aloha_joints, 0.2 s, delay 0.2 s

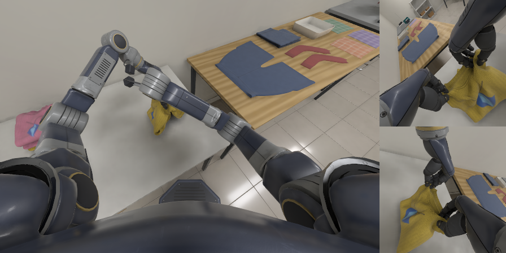R joints -16 57 -50 85 12 -110 77, 469 104 960, -6 11 -99, 97 -23 -8, 3, tips 17 40 123, 20 58 125, 5 56 126, -13 51 122, -27 52 109. L joints 34 72 -61 65 83 -86 -45, 575 167 960, -6 11 -99, -33 94 12, 0, tips 17 -38 124, 21 -52 126, 3 -45 124, -12 -47 122, -28 -49 109. Torso joints 570. Base. Head 0 60. Camera 101 1 1414, 50 0 -87, 0 -100 0
[0.586, 1.250, -1.069, 1.139, 1.447, -1.507, -0.789, 0.00, 0.017, -0.038, 0.124, 0.021, -0.052, 0.126, 0.003, -0.045, 0.124, -0.012, -0.047, 0.122, -0.028, -0.049, 0.109, -0.276, 0.991, -0.868, 1.483, 0.211, -1.925, 1.340, 0.03, 0.017, 0.040, 0.123, 0.020, 0.058, 0.125, 0.005, 0.056, 0.126, -0.013, 0.051, 0.122, -0.027, 0.052, 0.109, 0.570, 0.000, 0.000, 0.000, -0.002, 1.048]

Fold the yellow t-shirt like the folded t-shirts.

[0.578, 1.321, -1.121, 1.121, 1.450, -1.584, -0.733, 0.00, 0.020, -0.070, 0.107, 0.019, -0.029, 0.115, 0.005, -0.038, 0.120, -0.012, -0.048, 0.122, -0.028, -0.050, 0.109, -0.281, 0.979, -0.790, 1.498, 0.285, -1.890, 1.344, 0.00, 0.019, 0.070, 0.108, 0.019, 0.039, 0.117, 0.005, 0.044, 0.120, -0.013, 0.051, 0.122, -0.027, 0.052, 0.109, 0.570, 0.000, 0.000, 0.000, 0.000, 1.046]
